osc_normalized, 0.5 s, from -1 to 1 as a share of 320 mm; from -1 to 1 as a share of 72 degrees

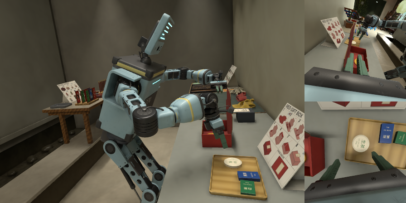R 528 -282 115, 24 9 -97, 33 -94 0, 96. L 530 220 250, 8 -96 -26, -100 -8 0, 11. Base. Camera 535 -1250 546, -31 93 -22, 95 29 -11

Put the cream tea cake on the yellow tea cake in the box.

[0.090, -0.066, -0.008, -0.003, -0.004, 0.166, -0.75, 0.000, 0.000, 0.000, 0.000, 0.000, 0.000, 0.80, 0.000, 0.000, 0.000]
